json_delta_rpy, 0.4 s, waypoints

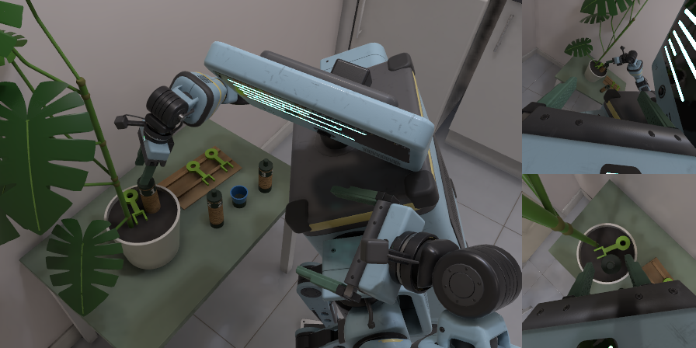R 565 -119 314, 39 17 -90, 40 -92 0, 56. L 157 257 677, 71 -52 -47, -34 -84 41, 110. Base. Camera 224 615 1226, 4 -64 -77, -100 -8 2

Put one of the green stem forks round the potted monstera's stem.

{"right": {"position": {"x": 16.9, "y": -6.2, "z": 12.9}, "rotation": {"roll": 0.2, "pitch": -0.4, "yaw": 15.4}}, "left": {"position": {"x": 0.2, "y": -0.2, "z": 0.0}}}
